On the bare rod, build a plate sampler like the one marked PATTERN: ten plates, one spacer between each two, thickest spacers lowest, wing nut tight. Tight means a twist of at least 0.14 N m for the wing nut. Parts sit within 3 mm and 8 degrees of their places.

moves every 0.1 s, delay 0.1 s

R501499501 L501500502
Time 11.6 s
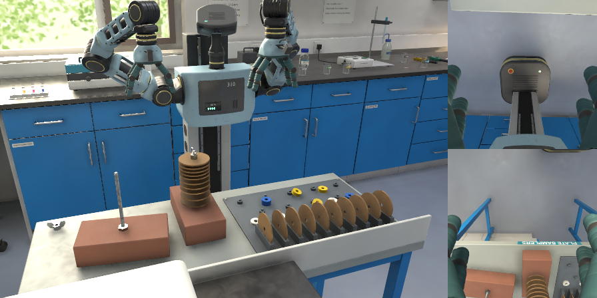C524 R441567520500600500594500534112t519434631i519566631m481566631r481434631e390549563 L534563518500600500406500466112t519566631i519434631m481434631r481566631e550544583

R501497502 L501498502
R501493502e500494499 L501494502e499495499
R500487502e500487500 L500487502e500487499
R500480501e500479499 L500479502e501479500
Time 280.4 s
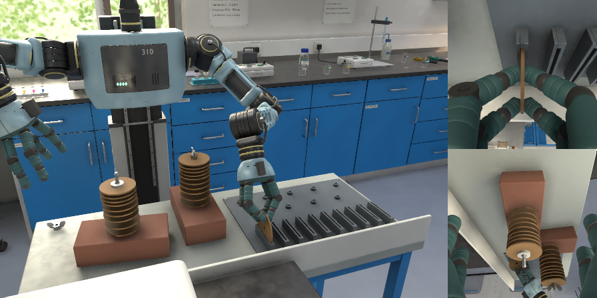C524 R407580413537593505485500599112t519434631i519566631m481566631r481434631e333527465 L521618427517585450595500532000t518507630i519493631m481493631r481507631e530586528

L497457500r500478487
L492445500499499502500
L480440500494497508500
L467442501489494515500
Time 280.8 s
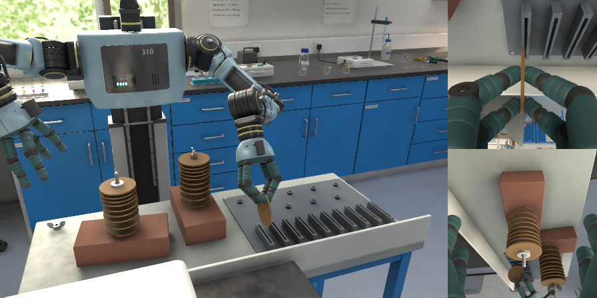C524 R408579413537593505485500599112t519434631i519566631m481566631r481434631e333527465 L519604426516585449595501532000t518507630i519493631m481493631r481507631e531582525

L456448502484492521500
L452453504482490524500
L450458504481490526500
L449462504481490526500
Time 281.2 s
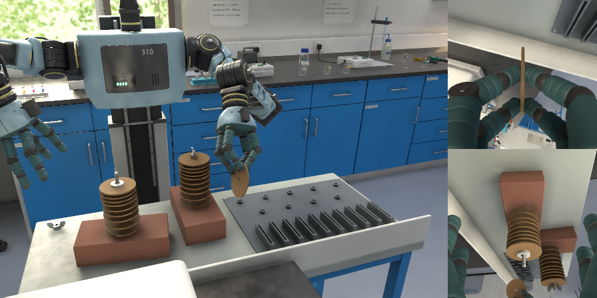C524 R407579413537593505485500599112t519434631i519566631m481566631r481434631e333527465 L504586426503576435587530538000t518507630i519493631m481493631r481507631e529583523

L449467503481490526500
L449472503481490526500
L449478503481490526500e467529504
L449484503481490526500
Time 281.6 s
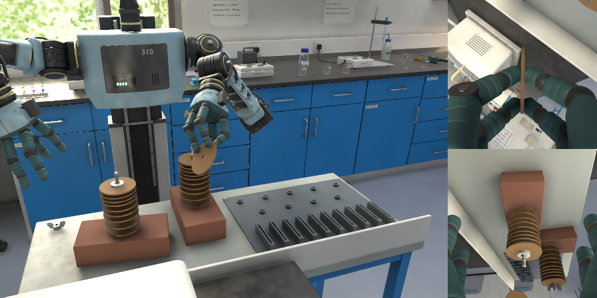C524 R407579413537593505485500599112t519434631i519566631m481566631r481434631e333527465 L486574426492558419568563537000t518507630i519493631m481493631r481507631e522590523

L449491504480490526500
L449496504480490526500
L449501504480490526500
L449505504480490526500
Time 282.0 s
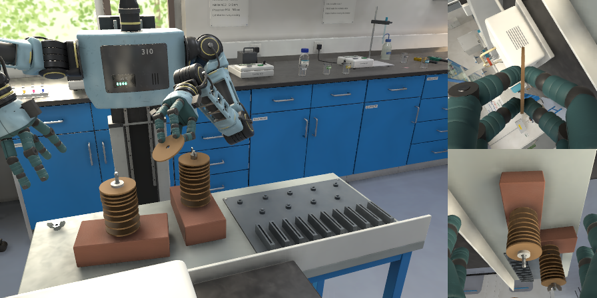C524 R407580413537593505485500599112t519434631i519566631m481566631r481434631e333527465 L468571426488534407541587526000t518507630i519493631m481493631r481507631e508601526

L448509504480490526500
L449513503481490525500
L452522502484492520500
L459530500489494514500
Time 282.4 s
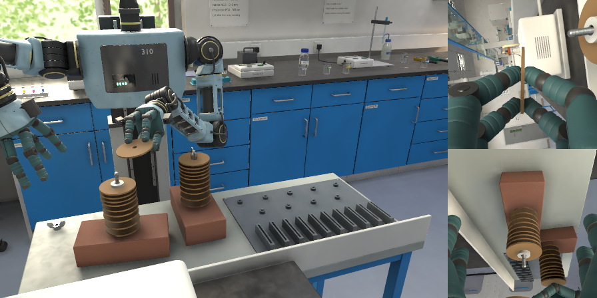C524 R407579413537593505485500599112t519434631i519566631m481566631r481434631e333527465 L449575426495506400507600506000t518507630i519493631m481493631r481507631e481611539

L472533500493497508500
L484529501
L494519502
L499510502500501500500
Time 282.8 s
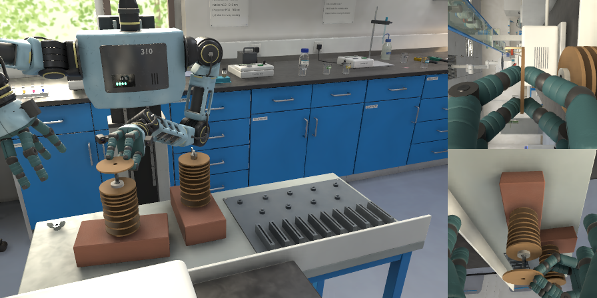C524 R407580413537593505485500599112t519434631i519566631m481566631r481434631e333527465 L441584426498500400500600500000t518507630i519493631m481493631r481507631e471612546

hold
hold
hold
hold
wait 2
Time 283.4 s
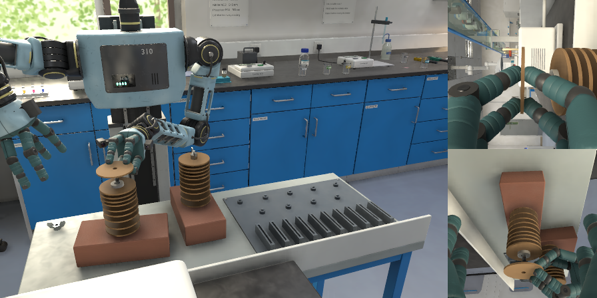C524 R407580413537593505485500599112t519434631i519566631m481566631r481434631e333527465 L441585426497500400500600500000t518507630i519493631m481493631r481507631e471612547

L502499502
hold
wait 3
L500500501
L500501501
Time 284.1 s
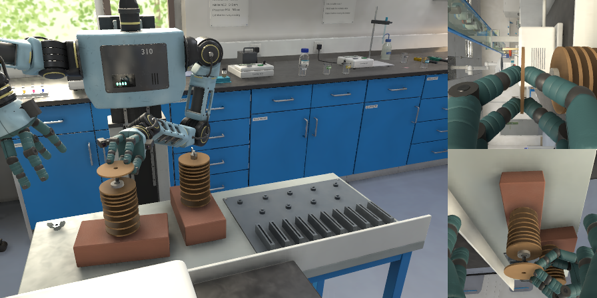C524 R407580413537593505485500599112t519434631i519566631m481566631r481434631e333527465 L441585426497500400500600500000t518507630i519493631m481493631r481507631e471612547

L500504502e502501500
L501507502
L501509502
L501509501
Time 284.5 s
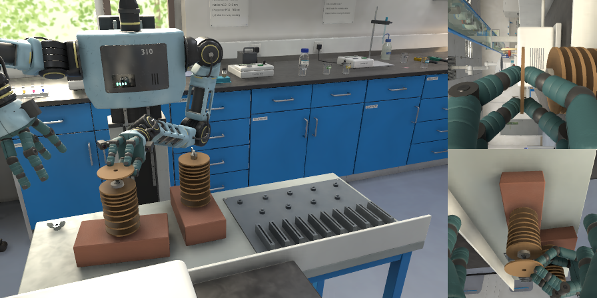C524 R407580413537593505485500599112t519434631i519566631m481566631r481434631e333527465 L441587426497500400500600500000t518507630i519493631m481493631r481507631e472612547

hold
hold
hold
hold
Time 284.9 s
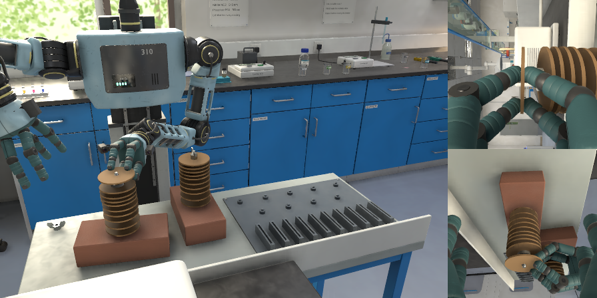C524 R407579413537593505485500599112t519434631i519566631m481566631r481434631e333527465 L441589426497500400500600500000t518507630i519493631m481493631r481507631e471612548

hold
hold
L501498501505500500500
L501498501510499500500
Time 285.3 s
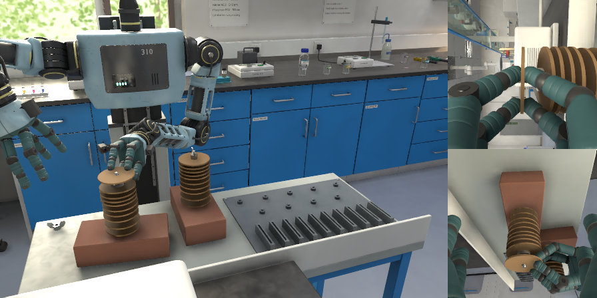C524 R407580413537593505485500599112t519434631i519566631m481566631r481434631e333527465 L441589426497500400500600500000t518507630i519493631m481493631r481507631e471612548

L501497501515500499500
L500498500516500499500e508496477
L500497500516500499500e511495473
L500498500514500499500
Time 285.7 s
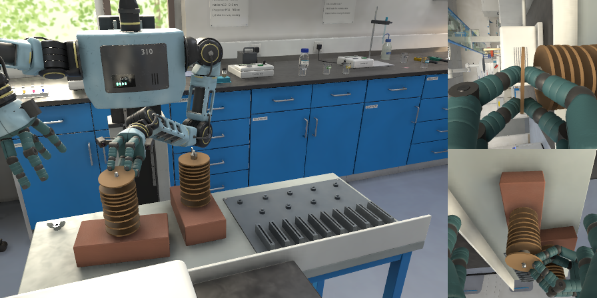C524 R407579413537593505485500599112t519434631i519566631m481566631r481434631e333527465 L441589426498517402501599517000t518507630i519494630m481493631r481507631e473612543

L500498500510500500500
hold
L501499501
L501500501500500500500
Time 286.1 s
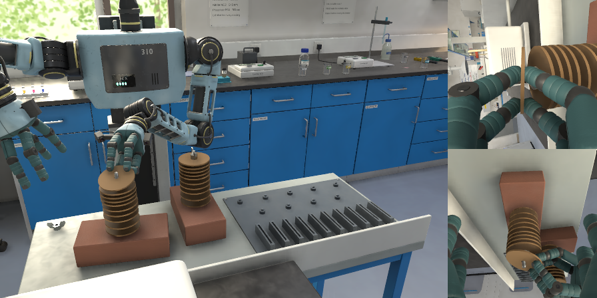C524 R407580413537593505485500599112t519434631i519566631m481566631r481434631e333527465 L441589426498528404501596528000t518507630i519494630m481493631r481507631e475610538

hold
R500501503500500501500t500506500i500494500m500494500r500506500 L501499502t500490495i500516491m500517491r500483491
R496510510499499504500t500512500i500488500m500488500r500512500 L501498505t500497498i500506497m500506497r500494497
R491522519499499508500t500512500 L501495510t500501500i500499500m500499500r500501500
R486537531498498512500t500511500i500489500m500489500r500511500 L501490518t500503500i500497500m500497500r500503500
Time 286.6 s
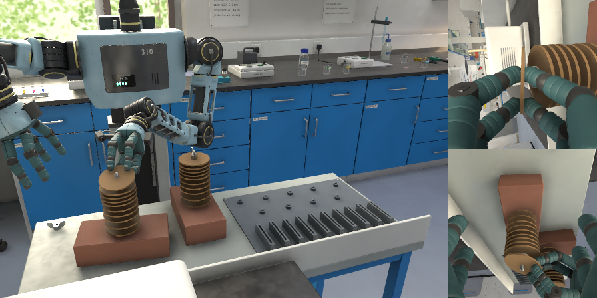C524 R406582415535594505485500599099t519443631i519558632m481558632r481442632e333527465 L441589426498528404501596528000t518508630i519493631m481492631r481507631e475610538

R481548541497498516500t500511500i500489500m500489500r500511500 L502481526t500505500i500495500m500495500r500505500
R478555547497497518500t500511500i500489500m500489500r500511500 L506465527t500517500i500482500m500483500r500518500e502500498
R478557547497497519500t500511500i500489500m500489500r500511500e490515504 L513452521e510496480
R480558542498497518500t500511500i500489500m500489500r500511500e494520500 L531451503i500487500r500512500e518492468
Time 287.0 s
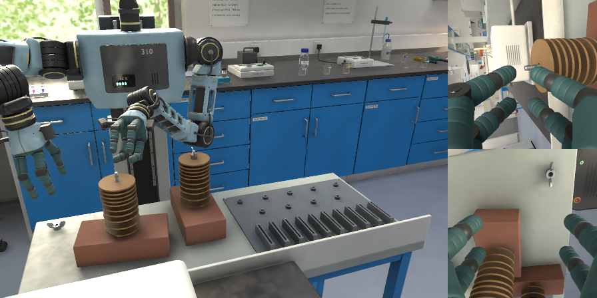C524 R398601430514599501482501598070t519458631i519544632m481544632r481456632e327531469 L443578435497528404501596528027t518522631i519479631m481480631r481521631e476611538

R484557534498498515500t500511500i500489500m500489500r500511500e498522496 L548459485i500495500e523489466
R490551522499498509500t500511500i500489500m500489500r500511500 L561472473
R496541512t500505500i500490500m500490500r500510500 L567484469r500501500
R499525505t500504500i500495500m500495500r500505500 L568498469
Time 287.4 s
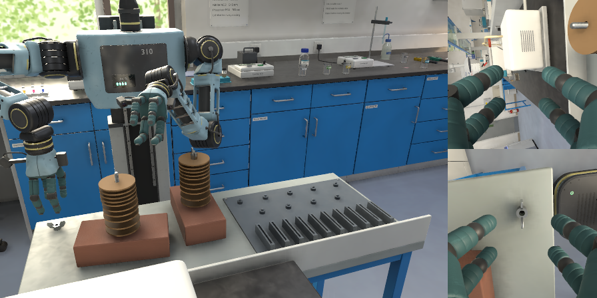C524 R393619438501600500479500598048t519470632i519533632m481533632r481467632e327537468 L459568429497528404501596528036t518526631i519474631m481474631r481525631e482608530

Rt500502499i500498499m500498499r500502499 L565509470
Rt500507498i500492498m500492498r500508498 L554515476
Rt500501500i500499500m500499500r500501500 L541515482
Rt500503500i500493499m500493499r500507499 L524510491
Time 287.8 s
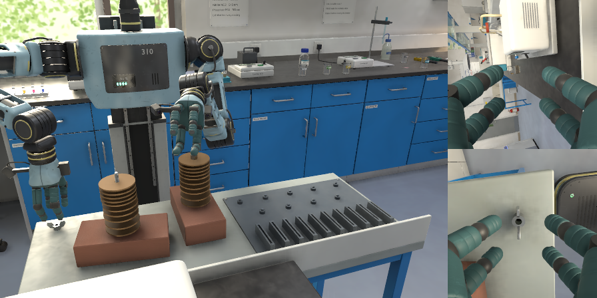C524 R393623439501600500479500598036t519475630i519526631m481526631r481474631e327539467 L481571418497528404501596528036t518526631i519474631m481474631r481526631e495606528

Rt500498501i500501501m500501501r500499501
Ri500501500m500501500r500499500 L503501500
hold
Rt500499500
hold
